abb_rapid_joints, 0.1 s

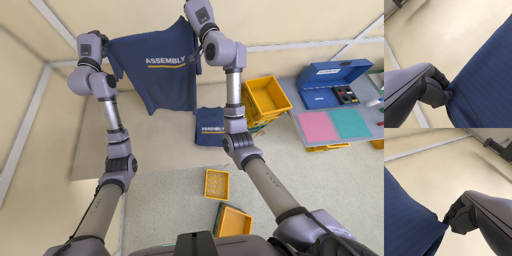R joints 48 -6 81 -159 37 141, 767 -61 714, 87 5 -49, 44 40 81, 0, tips 11 57 117, 20 41 119, 5 61 127, -11 51 122, -29 52 109. L joints 40 5 88 13 -35 -12, 768 292 634, 84 0 -55, -54 12 -83, 0, tips 15 -49 121, 22 -60 126, 5 -58 125, -11 -53 122, -29 -54 109. Torso joints 799. Base. Camera 216 -6 1006, 36 -4 -93, -11 -99 0
T_ROB_R: MoveAbsJ [48.4,-5.6,80.9,-159.1,36.6,141.3], vmax, fine, tool0;
T_ROB_R: g_MoveTo 0.0;
T_ROB_R: Set_thumb [10.6,56.8,117.0];
T_ROB_R: Set_index [20.0,41.2,119.3];
T_ROB_R: Set_middle [5.0,60.9,126.8];
T_ROB_R: Set_ring [-11.1,50.9,121.8];
T_ROB_R: Set_little [-29.0,51.6,109.1];
T_ROB_L: MoveAbsJ [39.7,5.2,88.1,13.1,-34.5,-12.3], vmax, fine, tool0;
T_ROB_L: g_MoveTo 0.0;
T_ROB_L: Set_thumb [15.3,-48.5,120.9];
T_ROB_L: Set_index [21.6,-60.1,125.8];
T_ROB_L: Set_middle [5.0,-58.3,125.1];
T_ROB_L: Set_ring [-11.3,-53.0,121.6];
T_ROB_L: Set_little [-29.4,-53.6,109.1];
Set_torso [799.2];
Set_base [0.0,0.0,0.0];

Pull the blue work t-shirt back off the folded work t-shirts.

T_ROB_R: MoveAbsJ [50.6,-6.0,75.0,-157.5,32.1,138.6], vmax, fine, tool0;
T_ROB_R: Set_thumb [19.7,78.7,101.1];
T_ROB_R: Set_index [19.1,34.0,115.1];
T_ROB_R: Set_middle [5.0,44.6,119.2];
T_ROB_R: Set_ring [-11.2,50.9,121.8];
T_ROB_R: Set_little [-29.2,51.5,109.1];
T_ROB_L: MoveAbsJ [41.7,5.5,82.8,15.2,-30.4,-14.3], vmax, fine, tool0;
T_ROB_L: Set_thumb [21.6,-79.9,99.2];
T_ROB_L: Set_index [19.5,-34.6,114.4];
T_ROB_L: Set_middle [5.0,-45.3,118.9];
T_ROB_L: Set_ring [-11.4,-53.3,121.5];
T_ROB_L: Set_little [-29.6,-53.5,109.2];
